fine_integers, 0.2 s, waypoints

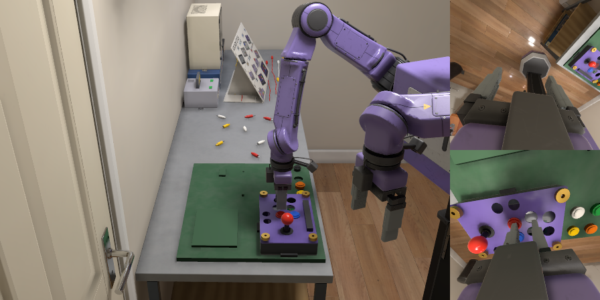R 401 -253 92, 0 0 -100, -33 -95 0, 29. L 440 243 391, 0 0 -100, 0 -100 0, 94. Base. Camera 940 897 982, -27 -83 -49, -95 32 -2
40052,-25284,9193,30966,-5203,-23,2910,43960,24299,39137,31407,-1,-7,9400,0,0,0

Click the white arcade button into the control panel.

36590,-32338,9284,30819,-6012,-25,2910,43922,24207,39143,31417,1,3,9400,-28,2,-3
